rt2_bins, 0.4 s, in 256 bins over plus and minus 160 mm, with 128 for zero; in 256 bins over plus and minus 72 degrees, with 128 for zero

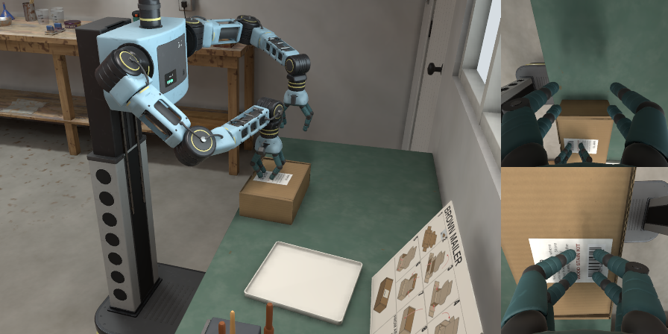R 409 50 859, 0 0 -100, -100 2 0, 22, tips 19 -19 131, 19 19 131, -19 19 131, -19 -19 131. L 443 298 936, 0 0 -100, 100 -2 0, 69, tips 19 42 131, 19 -42 131, -19 -43 131, -19 42 131. Base. Camera 757 -1347 1619, -25 85 -46, 96 28 1

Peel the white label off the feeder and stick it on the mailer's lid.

0 158 127 138 128 128 128 204 128 128 128 128 128 128 128 128 128 128 128 128 129 128 128 128 128 128 98 128 128 128 128 128 128 128 128 128 128 128 128 128 128 128
